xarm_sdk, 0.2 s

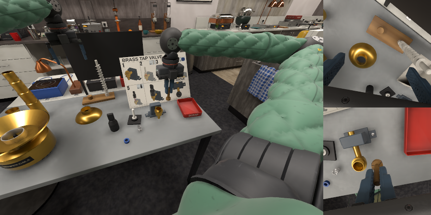R 485 -402 179, 0 1 -100, -36 -93 -1, 11. L 901 -112 281, 0 0 -100, 0 -100 0, 110. Camera 127 -59 476, 60 -50 -63, -64 -77 0
right.set_servo_cartesian([485.4, -402.3, 178.6, -179.4, 0.0, -21.3])
right.set_gripper_position(82)
left.set_servo_cartesian([900.5, -111.5, 281.3, -179.9, 0.0, 0.1])
left.set_gripper_position(850)

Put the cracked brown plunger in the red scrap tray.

right.set_servo_cartesian([476.1, -460.3, 177.6, -179.9, 0.0, -21.3])
right.set_gripper_position(0)
left.set_servo_cartesian([900.5, -112.2, 281.3, -179.8, 0.1, 0.1])
